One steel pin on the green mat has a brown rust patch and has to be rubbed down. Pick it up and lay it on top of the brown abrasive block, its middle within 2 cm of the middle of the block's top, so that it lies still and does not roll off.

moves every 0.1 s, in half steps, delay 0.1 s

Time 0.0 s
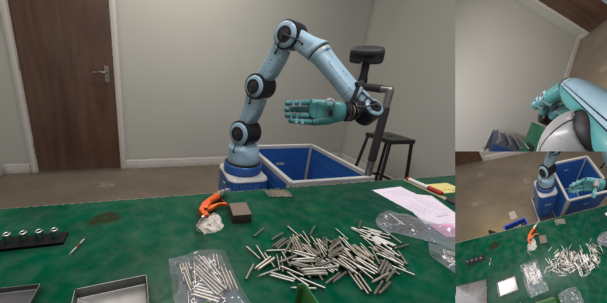C519 R566527452434491426425515565114t518487647i525624648m505625649r485625645l467623622e562468533

hold
Rm500498500
Ri497500500m500477498r500488501l500497501
Ri495500500m500448482r500451492l502474508
Ri494500499m502436454r502430465l507437495
Rm503454449r503441437l509428462
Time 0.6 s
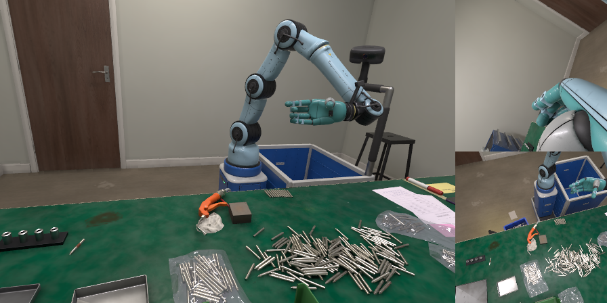C519 R566527452434491426425515565099t518487647i521623648m504584639r485591642l468606628e562468533

Rm502481464r503473445l506454446
Rr501495470l501487457
Rm500498492l500500483
Ri499501500m500499495r500500498l501501493
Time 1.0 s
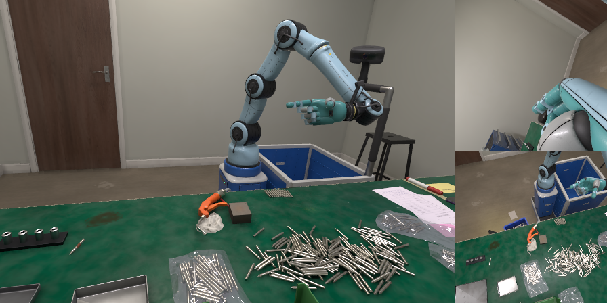C519 R566527452434491426425515565081t518487647i519619649m507552593r488548580l474545576e562468533

R491504495492498491500t500503501i499498500r500500499l501501496
R479512488482496479500t500507501i500494500
R460520480469494462500t500510501i500491500
R446528471457494447500t500511500i500490499
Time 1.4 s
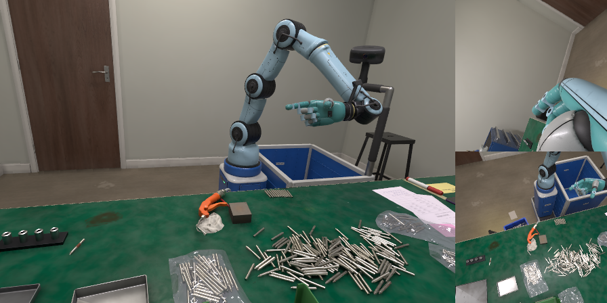C519 R564528451434491425426523563073t518492648i518614650m507551589r488548579l475546571e561467534

R436530465447498438500t500510500i500490500
R431534462443502432500t500510500i500490498
R427534460439506431500t500510499i500490492
R425534460439510431500t500510495i500490486
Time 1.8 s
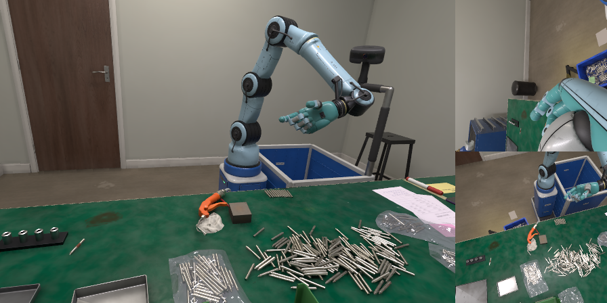C519 R553533445432491428440564549053t518505648i518600648m507551589r488548579l475546571e553464537

R424534457439516431500t500511488i501491483
R422532457441520431500t500511483i501491488
R420532456441526431500t501509485i502491495
R417530457440530433500t501508491i501490499
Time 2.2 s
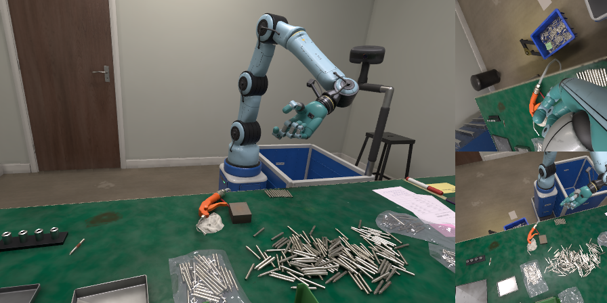C519 R540539438422494438475594524031t519520634i519587630m507551589r488548579l475546571e544462542

R418530455442534436500t501509497i501489500
R416528455441536438500t501509499i501495500
R414530454443540438500i501495500
R412528453442544440500t501506500i501496500
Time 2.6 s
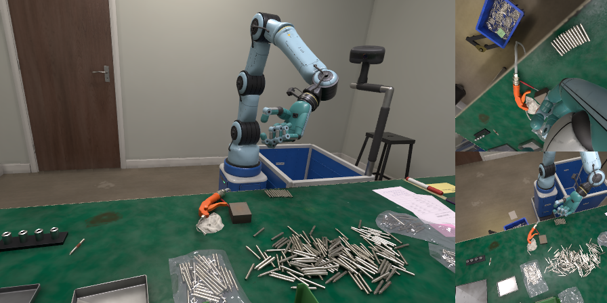C519 R526545431411506455512599491016t520531628i521577630m507551589r488548579l475546571e537461544

R412528453444546441500t500507500i500496500
R412528453445548443500t500499499i500496498m500501499
R410528455445550445500t501506496i502489495m500500497r500501497l500501498
R410528455446554448500t500499500i500499500m500501500r500501500l501500500
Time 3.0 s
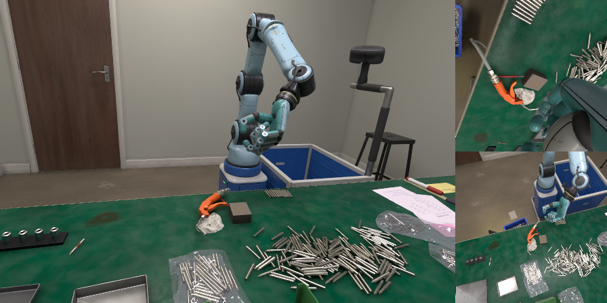C519 R511551425406526476534582454009t520536628i521572629m507552588r488548579l475546571e533461544

R408528454446556448500t500502501m500500501r500500501l500500501
R409526452445558450500t500499501i499503501l500500501
R406526453447558450500t500502501i499502501
R408528454447560452500
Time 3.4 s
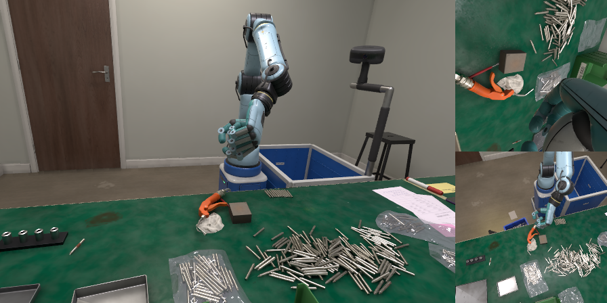C519 R496556418413549495533552421006t521538627i522571629m507552588r488548579l474547571e530462541

R405528455448560455500
R405526455448562455500i500501500
R405528455448562455500
R407528456447564457500
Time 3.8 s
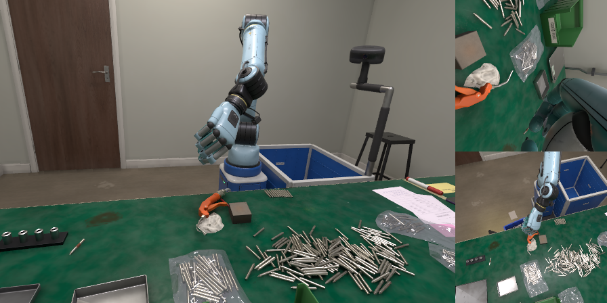C519 R482562411429571506511519402005t521539628i521572630m507552588r488548579l474547571e525464534

R407530456449564457500
R407530458448566459500
R405530457448566459500e464524452
R407530458448566459500
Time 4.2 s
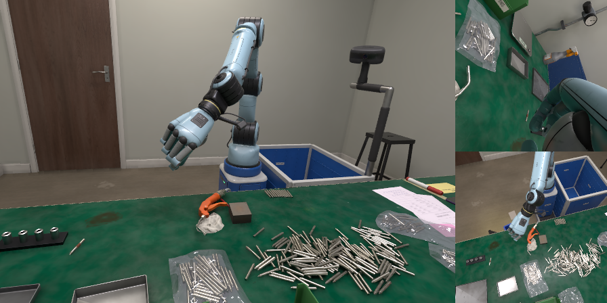C519 R467568404452588505475492404005t521539628i521573630m507552588r488548579l474547571e520468527

R407530458448566459500
R407532458448568459500
R407534458448568459500
R409534458448568459500
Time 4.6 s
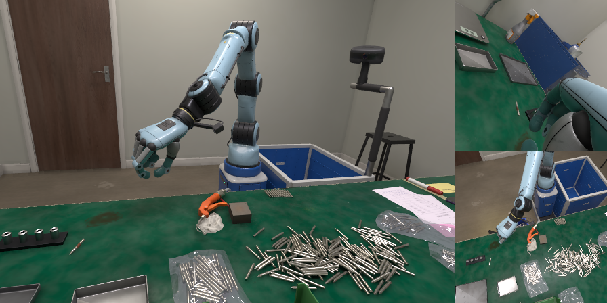C519 R453573396475596492437478425005t521539628i521573630m507552588r488548579l474547571e514473519

R412534460450566462500
R416534461453564463500
R422534463455560466500
R426532464458556469500
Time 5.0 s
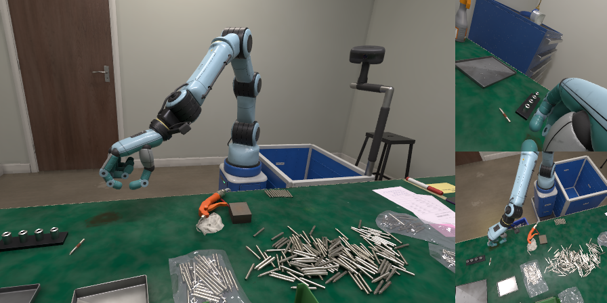C519 R440579389491595472410480461005t521539628i521573630m507552588r488548579l474547571e507480511

R433530469462552470500
R438526471465548473500
R447526476469542475500
R455522478473536480500
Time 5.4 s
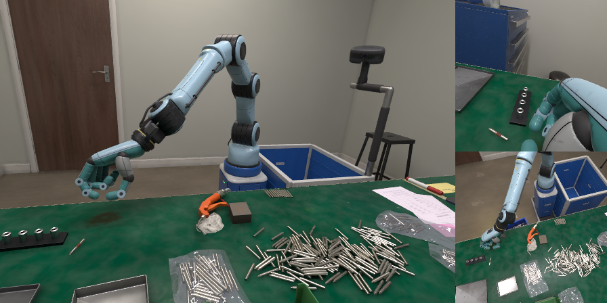C519 R428583382496588453401492493005t521539628i521573630m507552588r488548579l474547571e501487504

R467518485480526485500
R480508491488516492500
R493502496
hold
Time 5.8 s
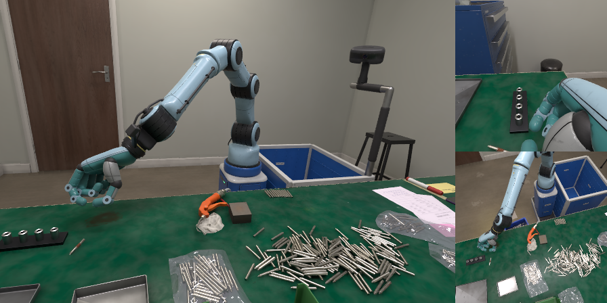C519 R423586379496583444400500507005t521539628i521573630m507552588r488548579l474547571e498492501

hold
hold
R499506478508500501500
R498514457517500499500
R498528432528500499500
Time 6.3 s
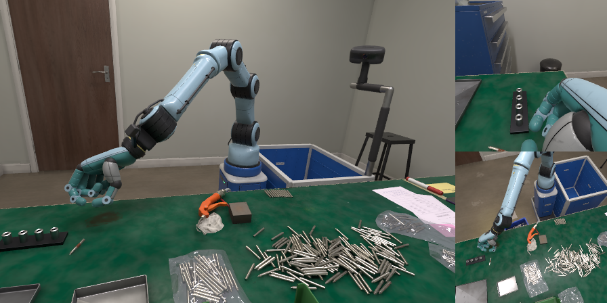C519 R423586379496583445400500508005t521539628i521573630m507552588r488548579l474547571e498492500

R499538422533500496500
R500548426533498496500
R501552441530498498500
R500550464523498499500
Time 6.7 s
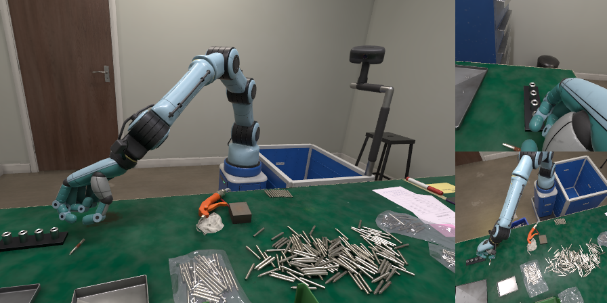C519 R423592368497591460400500508005t521539628i521573630m507552588r488548579l474547571e495501486

R501546479517500499500
R501538490
R501534496
R500526500
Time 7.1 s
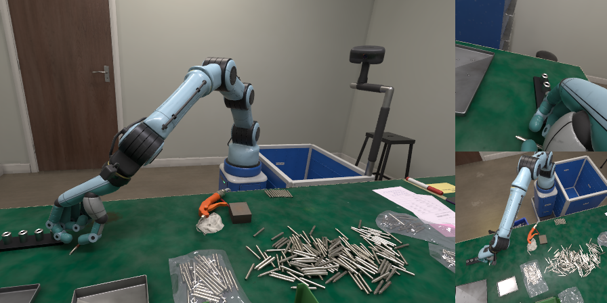C519 R423600363498596471400500508005t521539628i521573630m507552588r488548579l474547571e493509477

R499520502
hold
R500506500
hold
